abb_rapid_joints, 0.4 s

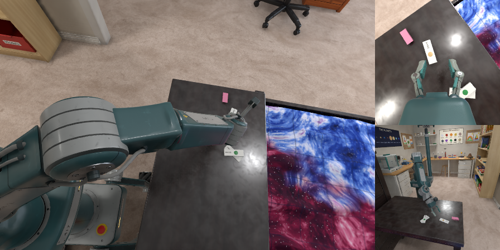R joints -23 56 75 -120 -24 -81, 663 352 79, 37 54 -76, 80 -60 -3, 44. Camera 447 49 696, 4 40 -92, 100 4 7
MoveAbsJ [-23.2,56.5,75.0,-119.6,-23.5,-80.6], vmax, fine, tool0;
g_MoveTo 44.0;

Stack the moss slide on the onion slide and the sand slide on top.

MoveAbsJ [-23.5,62.3,64.9,-124.5,-33.9,-86.0], vmax, fine, tool0;
